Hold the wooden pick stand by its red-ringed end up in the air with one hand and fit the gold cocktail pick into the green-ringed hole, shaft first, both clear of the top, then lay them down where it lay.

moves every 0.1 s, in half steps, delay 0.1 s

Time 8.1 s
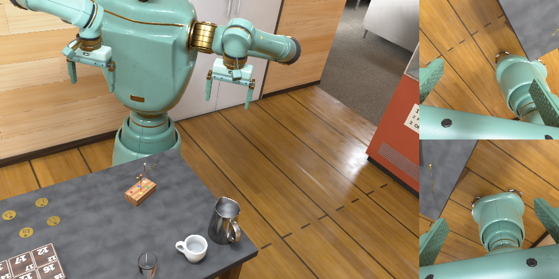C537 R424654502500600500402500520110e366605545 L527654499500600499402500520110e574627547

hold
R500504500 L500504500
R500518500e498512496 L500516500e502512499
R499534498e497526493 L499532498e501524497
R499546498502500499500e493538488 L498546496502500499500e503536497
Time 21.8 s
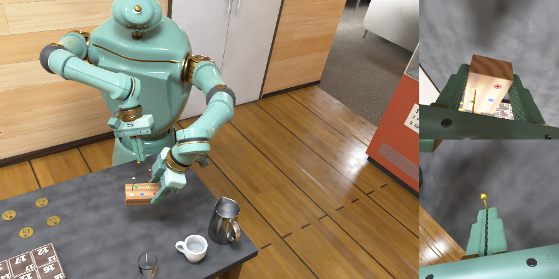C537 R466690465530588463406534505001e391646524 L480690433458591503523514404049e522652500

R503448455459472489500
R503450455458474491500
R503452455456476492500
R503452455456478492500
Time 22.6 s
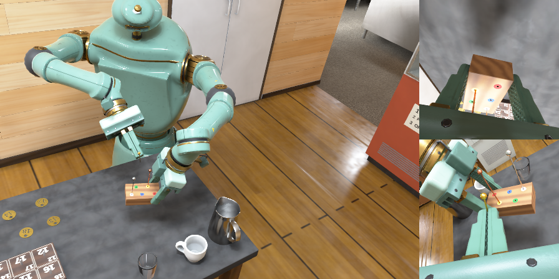C537 R467669444555548432417525450001e379650524 L480690433458591503523514404049e522652500

R507464458456488498500
R506472461461492499500
R508480467465494499500
R508488471473496498500
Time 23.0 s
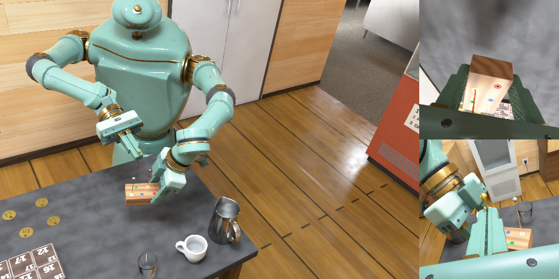C537 R469663435561526425421506439001e380655523 L480690433458591503523514404049e522652500

R508496473484498498500
R510506477
R508506488
hold
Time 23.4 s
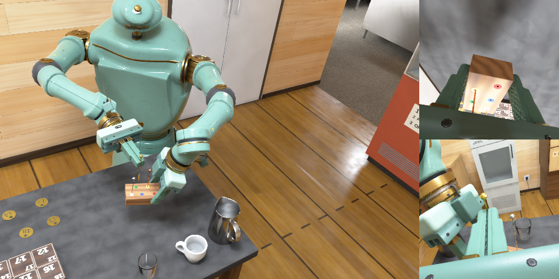C537 R470663429562518424422501437001e384658522 L480690433458591503523514404049e522652500

hold
R494504500
R492514501499500503500
R494518500
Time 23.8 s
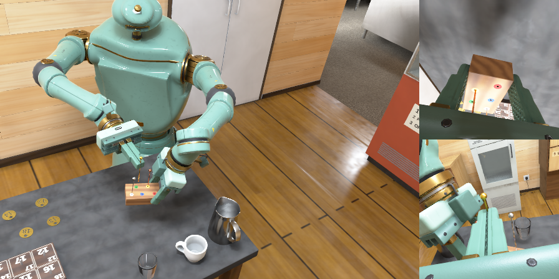C537 R470664429562518424422500437001e385659522 L480690433458591503523514404049e522652500

R496516502
R497512503
R497508503
R499504503
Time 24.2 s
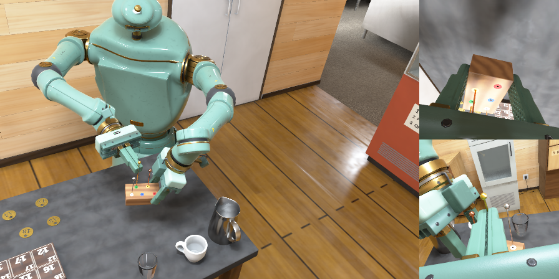C537 R469668429562519424422499437001e383662521 L480690433458591503523514404049e522652500

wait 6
R499498503
R499500503
R499504503
R499504503
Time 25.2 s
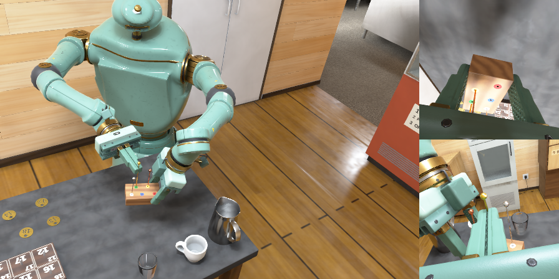C537 R469668430562519424422500437001e383662521 L480690433458591503523514404049e522652500

R499504503
R499506503
R499508503
R499508503
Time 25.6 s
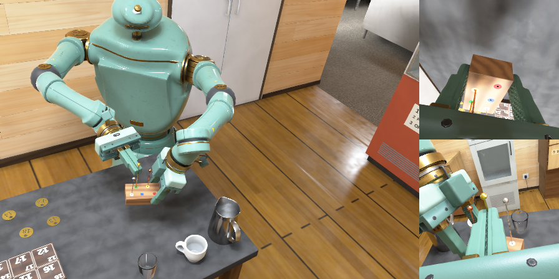C537 R469670430562519424422499437001e383664521 L480690433458591503523514404049e522652500

R499508503
R499508503
R499506503
R499506503
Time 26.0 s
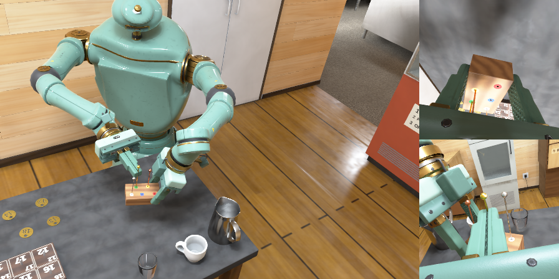C537 R469672430562519424422500437001e382665521 L480690433458591503523514404049e522652500

R499506503
R499504503
R499502503
R499502503
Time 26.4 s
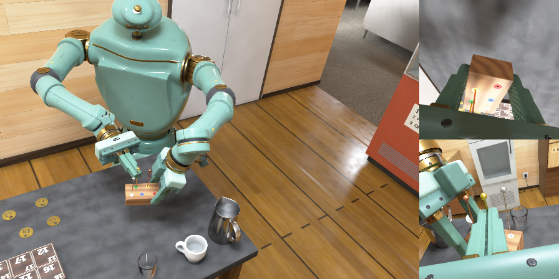C537 R468674430562519424422500437001e382667521 L480690433458591503523514404049e522652500

R501502502
R501502502
hold
hold
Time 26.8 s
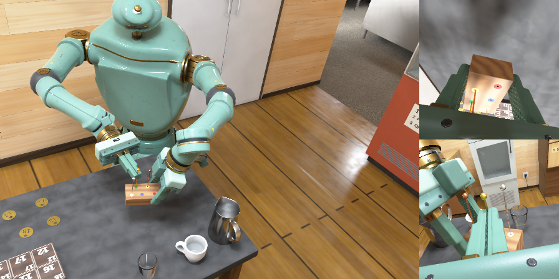C537 R468675430562519424422500437001e382667521 L480690433458591503524514404049e522652500

R499500503
hold
hold
hold
hold
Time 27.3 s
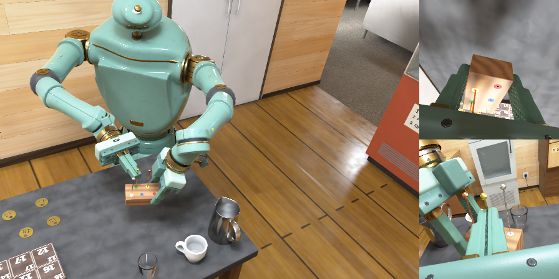C537 R468675430562519424422500437001e382668521 L480690433458591503523514404049e522652500

R501498502500500500512
hold
hold
hold
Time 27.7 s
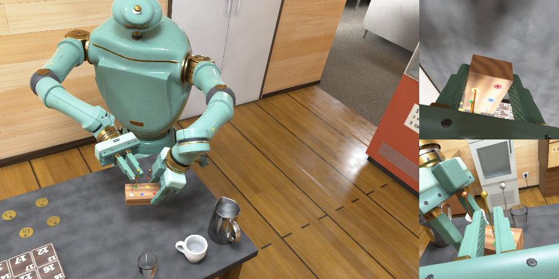C537 R468675430562519424422500437013e382668521 L480690433458591503523514404049e522652500

R497498503
R488494513498500501500
R477492524
R465488536
R455486544 L499498503
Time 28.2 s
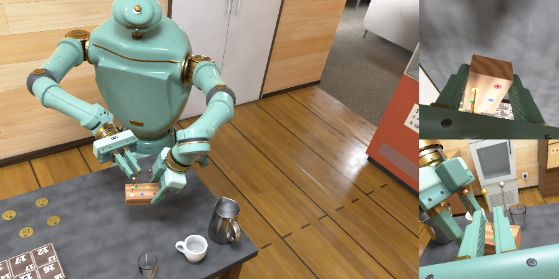C537 R466674433562518423422499437013e377669522 L480690433458591503523514404049e522652500

R440482550 L496500510497508499500
R427480553 L492504516494516496500
R417478551 L487506522491526495500
R412478549 L485508526491532495500
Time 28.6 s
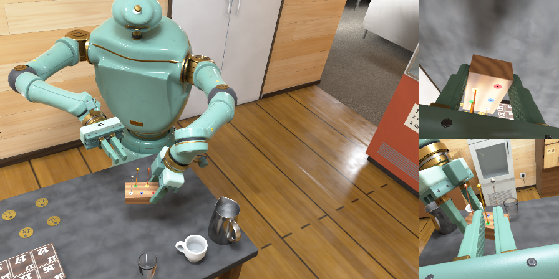C537 R453671443561518423422499437013e360669526 L479691435460591504518512402049e524652501

R411480541 L486512525491538493500
R415482535 L486512525490544491500
R424486526 L486510523490546491500
R435486520500500500517 L487510520491546493500
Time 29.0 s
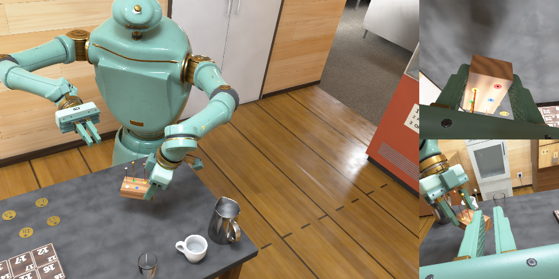C537 R434667453562518423422499437013e342666536 L476693440467594507490504401049e525653501

R445488514 L488510518493546494500
R457490511 L488510518495548493500
R477496507 L490510517495548493500
L492510516496548495500
